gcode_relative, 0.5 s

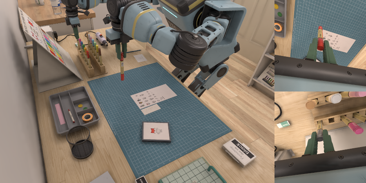R 659 -257 144, 0 0 -100, -15 99 0, 15. L 489 199 227, 0 0 -100, -97 -23 0, 15. Base. Camera 661 920 652, -25 -72 -65, -95 32 1

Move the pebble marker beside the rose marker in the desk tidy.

T1 G91 G1 X-0.9 Y2.9 Z49.9 A0.0 B0.0 C0.0 S0.0
T2 G91 G1 X0.0 Y0.0 Z0.0 A0.0 B0.0 C0.0 S0.3
